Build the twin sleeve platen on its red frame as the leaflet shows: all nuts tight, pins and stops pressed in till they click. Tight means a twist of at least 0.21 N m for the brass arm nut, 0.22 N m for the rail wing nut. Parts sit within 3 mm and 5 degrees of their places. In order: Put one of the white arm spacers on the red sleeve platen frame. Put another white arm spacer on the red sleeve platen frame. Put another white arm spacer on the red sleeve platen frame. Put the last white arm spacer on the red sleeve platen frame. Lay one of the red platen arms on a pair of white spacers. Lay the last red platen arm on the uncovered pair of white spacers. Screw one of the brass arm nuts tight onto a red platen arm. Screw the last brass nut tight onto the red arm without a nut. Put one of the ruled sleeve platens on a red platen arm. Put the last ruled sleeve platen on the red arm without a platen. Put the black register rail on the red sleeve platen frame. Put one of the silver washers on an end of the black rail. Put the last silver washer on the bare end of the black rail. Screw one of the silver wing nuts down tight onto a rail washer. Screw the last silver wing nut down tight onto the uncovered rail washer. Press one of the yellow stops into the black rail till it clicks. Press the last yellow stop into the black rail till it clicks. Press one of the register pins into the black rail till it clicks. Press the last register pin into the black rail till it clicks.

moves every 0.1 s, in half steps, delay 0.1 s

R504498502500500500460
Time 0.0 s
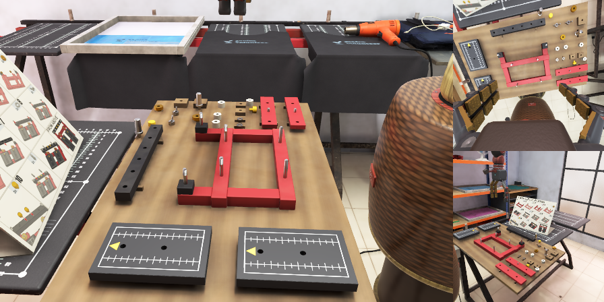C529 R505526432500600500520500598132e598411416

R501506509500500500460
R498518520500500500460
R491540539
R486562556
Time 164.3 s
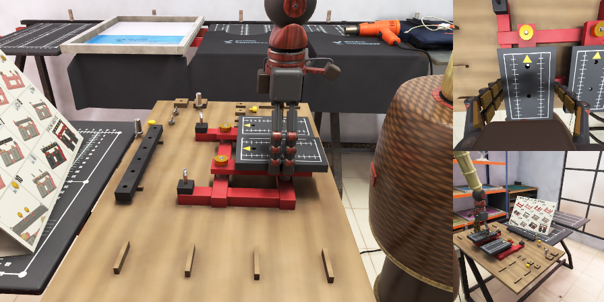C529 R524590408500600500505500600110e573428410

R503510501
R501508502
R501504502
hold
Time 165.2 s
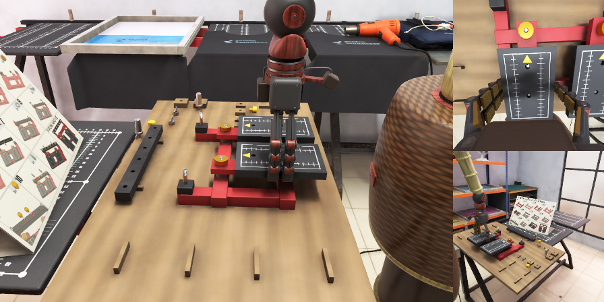C529 R524593408500600500505500600110e570431410

R501500502
hold
R504498502
hold
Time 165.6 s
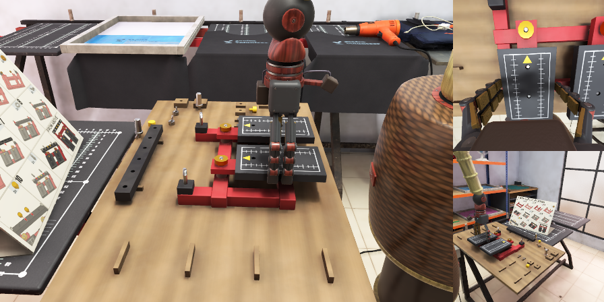C529 R524594408500600500505500600120e569431410

hold
hold
R503480501
R499462503499498503460
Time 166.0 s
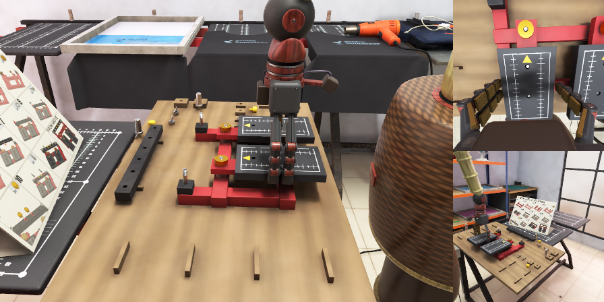C529 R524593408500600500505500600120e570430410

R485442507499494503460
R467438511500488500460
R436454522501474497500
R408480530501458497500
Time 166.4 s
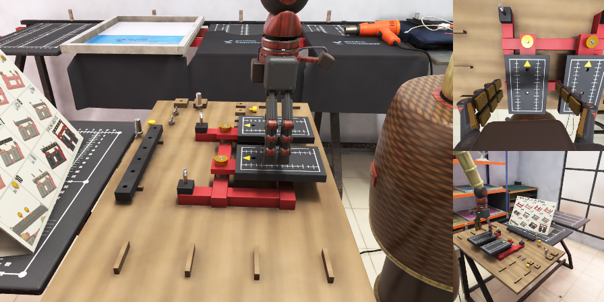C529 R517582410499600500494500600116e574426412

R394496534500444500460
R394498534501434502460
R399496535501428502460
R401494534501424502460
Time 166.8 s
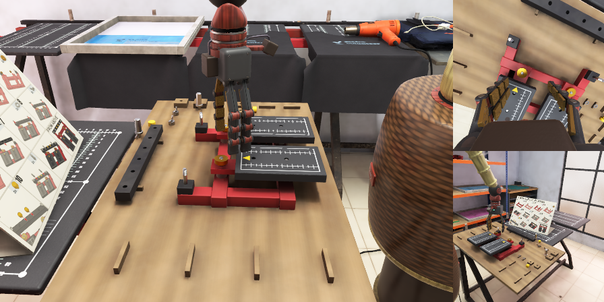C529 R495582417500600500450500587082e561432415

R400496533499424503462
R397498532499424503500
R397498535501426502500
R397498535501430502500
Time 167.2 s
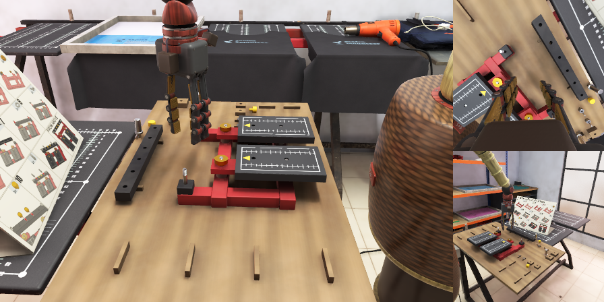C529 R473582424501600499412501547046e548441418

R398502534499436503500
R406510531499446503500
R432528524502462503500
R459544514502476503500
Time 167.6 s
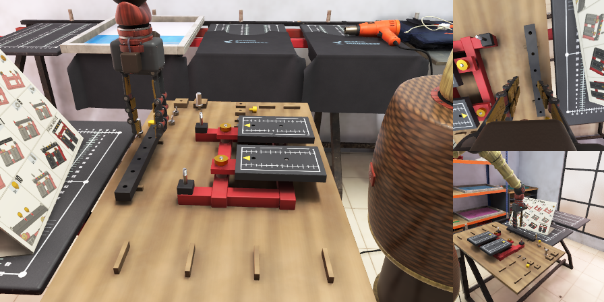C529 R453585430501600500401501510044e536452422

R484544505
R498532501499498503500
R506514501
R504504502
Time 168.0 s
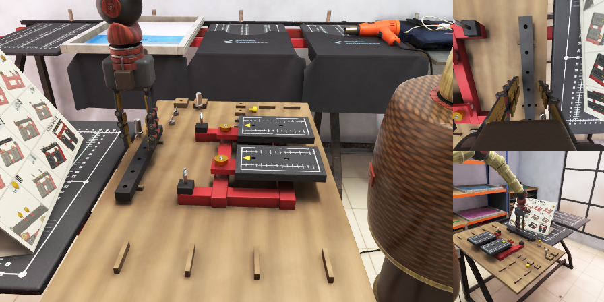C529 R451593430501600500400501505044e532458422

hold
hold
hold
hold
R504506500
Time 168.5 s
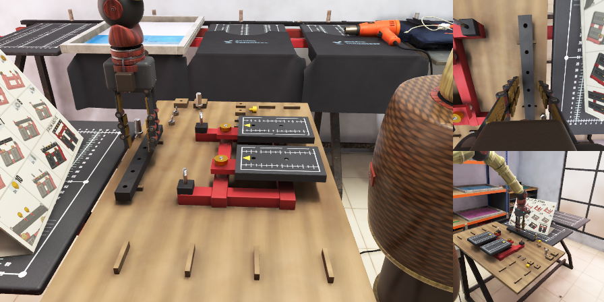C529 R451593430500600500400500505044e532458422

R503516498
R503526498
R500528500500500500477
R503526501
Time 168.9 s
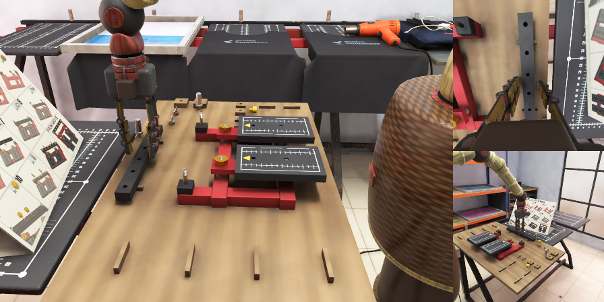C529 R450598430501600500400501505044e530461422

R504520502
hold
R503498501
R503496501
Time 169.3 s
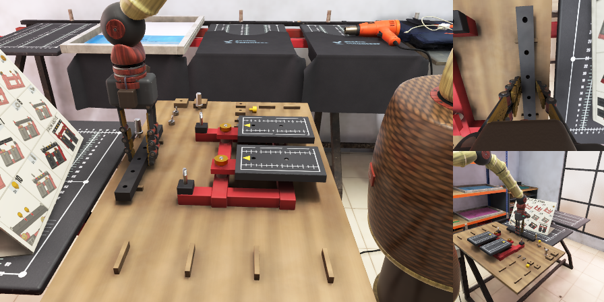C529 R451601430500600500400500505030e529463422

hold
hold
hold
hold
R503480501
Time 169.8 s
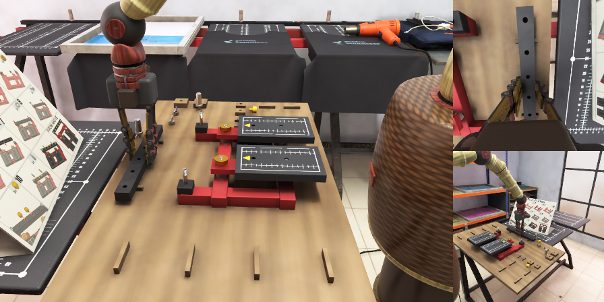C529 R451601430500600500400500505030e529463422

R503462501
R503430501
R513408501
R538406500
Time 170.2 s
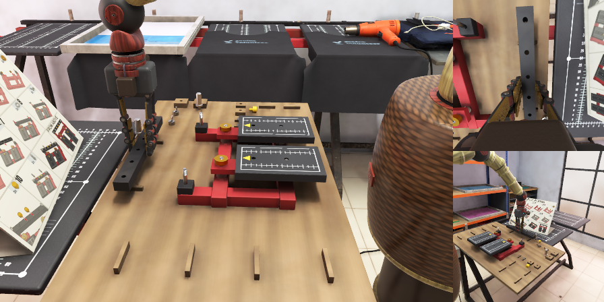C529 R452590430500600500400500505030e534455422

R568424499
R592456499
R600478498
R591492497
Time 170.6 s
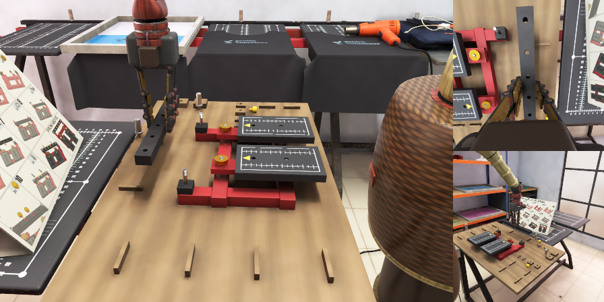C529 R469581429500600500400500505030e547441421

R574496498
R552502500
R533506500
R514504500
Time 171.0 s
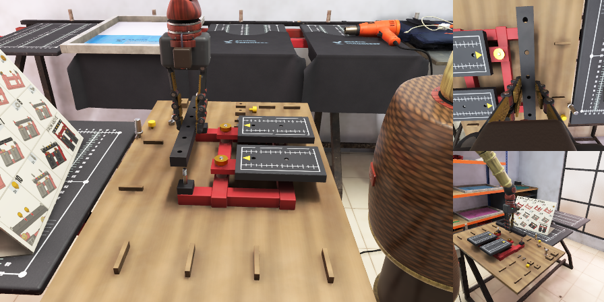C529 R480582429500600500400500505030e553437421

R506498501
hold
hold
hold
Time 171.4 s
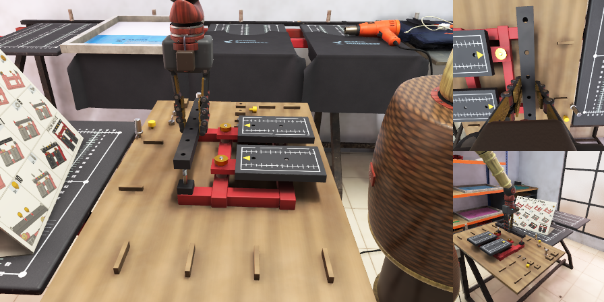C529 R481582429501600500400501505030e553438421

R503500501
R503506501
R503508501
R501506502
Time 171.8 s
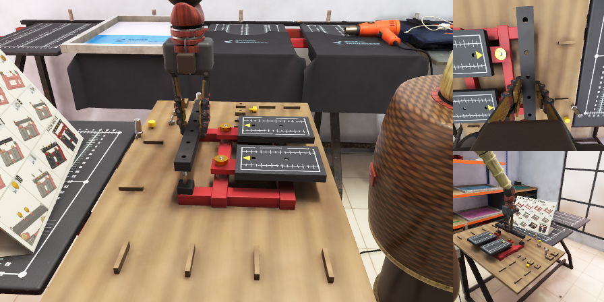C529 R481584429501600500400501505030e552439421

R503504501
R503504501
hold
hold
